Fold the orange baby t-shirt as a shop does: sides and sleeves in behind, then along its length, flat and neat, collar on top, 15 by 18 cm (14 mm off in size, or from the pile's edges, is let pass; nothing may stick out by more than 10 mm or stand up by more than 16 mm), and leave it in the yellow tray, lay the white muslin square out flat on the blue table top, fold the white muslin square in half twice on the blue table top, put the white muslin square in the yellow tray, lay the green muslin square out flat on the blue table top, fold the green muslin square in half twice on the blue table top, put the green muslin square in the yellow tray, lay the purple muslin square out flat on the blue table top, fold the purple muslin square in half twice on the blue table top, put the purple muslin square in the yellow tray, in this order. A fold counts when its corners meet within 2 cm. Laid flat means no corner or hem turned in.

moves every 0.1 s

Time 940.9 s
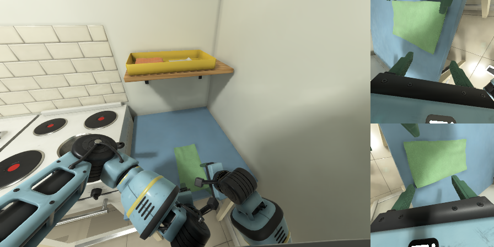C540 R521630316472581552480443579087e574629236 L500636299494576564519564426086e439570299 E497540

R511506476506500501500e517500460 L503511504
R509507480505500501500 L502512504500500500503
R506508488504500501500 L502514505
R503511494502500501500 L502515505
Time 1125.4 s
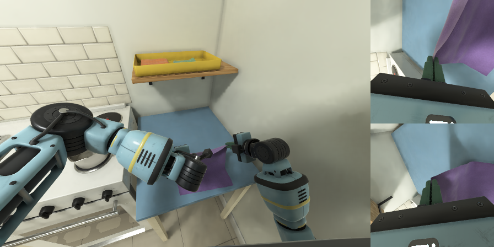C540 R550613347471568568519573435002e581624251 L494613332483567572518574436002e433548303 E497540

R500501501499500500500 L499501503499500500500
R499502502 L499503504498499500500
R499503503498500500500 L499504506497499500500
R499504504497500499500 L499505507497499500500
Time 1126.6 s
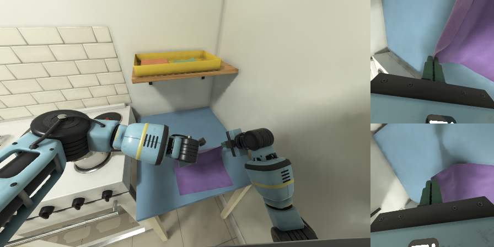C540 R548622354474580554522560423002e578621261 L491622344481580556522559423002e430552302 E497540

R497514511491500497500 L497515514491499499500
R496516513491500497500 L497516514490499499500
R496517513490500496500 L497517514490500498500
R496517514489501496500 L496518514490500498500
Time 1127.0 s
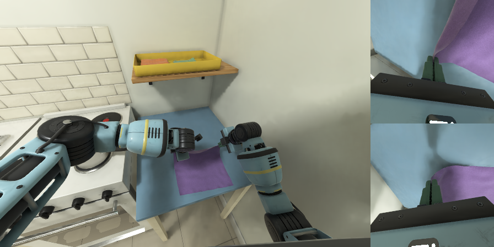C540 R547629360478588542525547415002e576617269 L490629350482588544524547415002e430556302 E497540

R495518514489501496500 L496518514490499498500e506508499
R495518513489500496500 L497518513490499498500
R497517512490500496500 L496517512490500498500
R497516511491500497500 L496516511491500498500
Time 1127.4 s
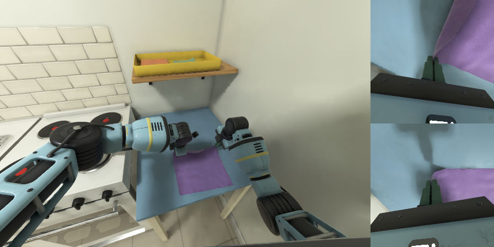C540 R545637366483595527526531409002e571611279 L488637356484594529526533409002e434561301 E497540

R497514510491500497500 L497514510492500498500
R497513509492500497500 L497513509493500498500
R497512508492500497500 L498513509494500498500
R498511507493500497500 L498512508494500498500
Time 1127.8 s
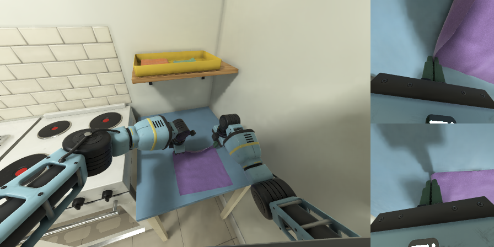C540 R544642369487598516527520406002e567604286 L487642359487597520526523406002e438566301 E497540

R498509506494500497500 L499509506495500498500
R498508504495500498500 L498507505496500499500
L499505503
hold
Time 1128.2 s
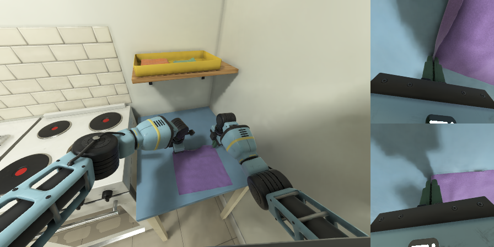C540 R543645371490599510527512405002e564599291 L486645362488598514527517405002e443568300 E497540

R501500500
hold
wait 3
R501500499 L500500499
hold
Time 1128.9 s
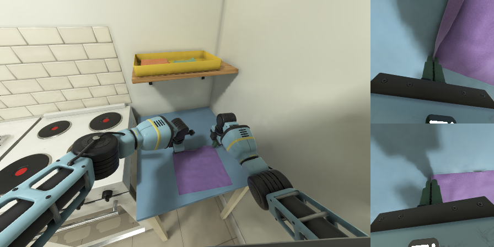C540 R544645371490599510527512405002e565599291 L486645362488598515527517405002e443568300 E497540

hold
hold
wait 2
R500501501499500499500 L500501501499500499500
R499502501497500499500 L500502501498500499500
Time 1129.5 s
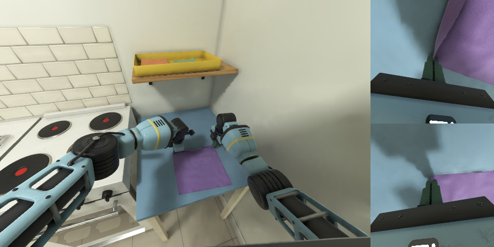C540 R544645371490599509527511404002e565599291 L486645362489598514527516405002e443569300 E497540

R499504502496500499500 L500504501496500499500
R499505503495500499500 L500505502496500499500
R500506502495500498500 L500505502496500499500
R499504502496500498500 L499504502496500499500
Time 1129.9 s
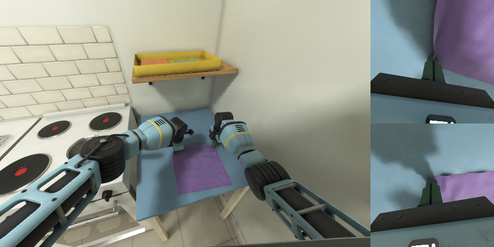C540 R544647372492600502527504404002e562593295 L486647362490599508527510404002e447570299 E497540

R500503502496500499500 L499503501496500499500
R500502502497500499500 L499503501
L500503500499500500500
R499501500499500500500
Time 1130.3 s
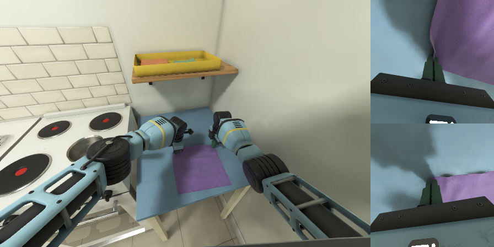C540 R543648373494600498527500404002e560588298 L486648363491599505527507404002e451571298 E497540

hold
hold
hold
R500500501500500500510 L499500502500500500510
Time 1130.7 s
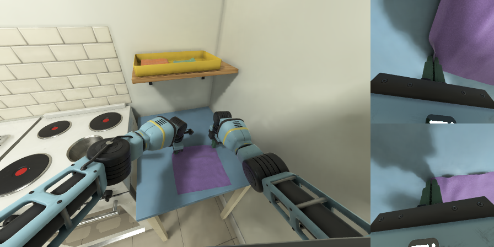C540 R543648373493600498527500404002e560587298 L486648363491599505527507404002e451571298 E497540

R500501502501500500508 L499500503501500500508
R499500503 L500500503
R499500503502500500505 L499500504502500501505
R499499504502500501500 L499500504502500501500
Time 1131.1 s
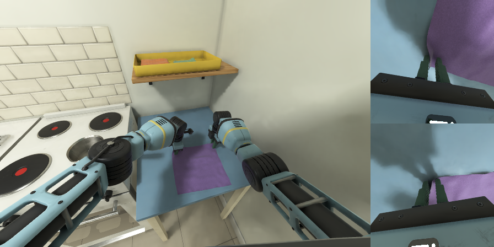C540 R543648374493600500528502404016e559587298 L486648364490599507527509404016e452571298 E497540

R500501504502500501505 L499500504502500501505
R499499505503500501500 L499500505502500500500
R498500505503500501500 L498500505503500500500
R498499505503500501500 L498499505503500501500
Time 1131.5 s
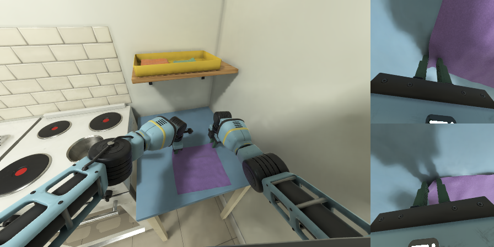C540 R542648376491600504527506404021e560587298 L485648366490599510527513405021e452571298 E497540

R498497506503500501503 L498497505503500501503
R499493506504500501500 L499493505503500501500
R499489505504500501500 L498489505
R499487503503500501500 L500487503502500500500
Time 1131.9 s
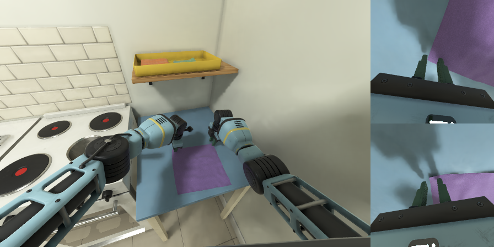C540 R542645378490599509527511404024e560589297 L485645368489598514527516405024e450570298 E497540

R500487501503500501500 L500487501502500500500
R500487499 L500488499502500501500
R500488498502500500500 L501488497502500501500e488489504
R501490498 L501489497
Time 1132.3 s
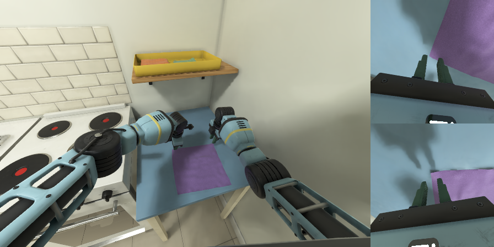C540 R542640378489599512527515405024e562592296 L485640368488598517527520406024e445566300 E497540

R501492497 L500491497501500500500
L500495498
R500499499500500501500
hold
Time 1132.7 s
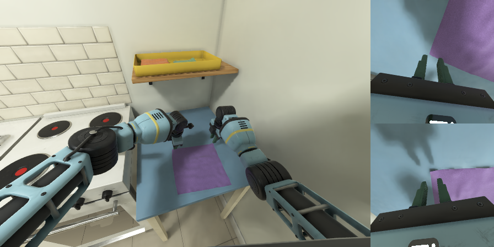C540 R542637377489599513527515405024e563593295 L485637367488598518527521406024e443564301 E497540

hold
hold
hold
R501498497501500500503 L501499495501500500503
R502497492503500501505 L503497490502500500505
